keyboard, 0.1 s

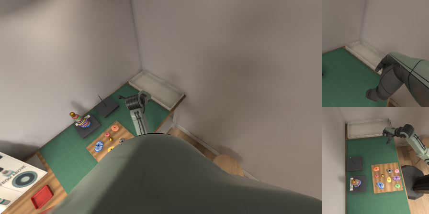R -143 679 465, -22 97 11, 43 0 90, 45, tips 19 12 149, 19 99 150, 8 52 90, -13 48 80. Base. Camera 900, 0 84 54, 100 0 0

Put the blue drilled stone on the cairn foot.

> a18 f8 s13 i1 e3 j1 x1
